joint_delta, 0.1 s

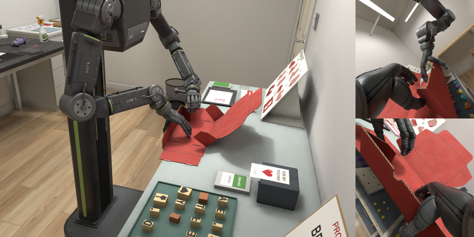R joints -8 26 -51 117 -16 -62 44, 311 -48 814, 1 0 -100, 96 29 1, 81, tips 13 -6 103, 18 89 104, 3 90 105, -11 90 102, -23 87 86. L joints 11 52 -62 97 -19 33 47, 332 89 857, 18 -65 -74, -19 72 -67, 40, tips 12 -13 104, 18 -65 105, 4 -65 105, -11 -66 102, -23 -67 92. Torso joints 835. Base. Camera 589 -1135 1430, -22 87 -44, 96 27 5

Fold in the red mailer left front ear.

R502499500491507500499499t500500500i500500500m500494502r500500500l500501499 L592480412470429576565498t501498500i500500500r500500500 B500500500
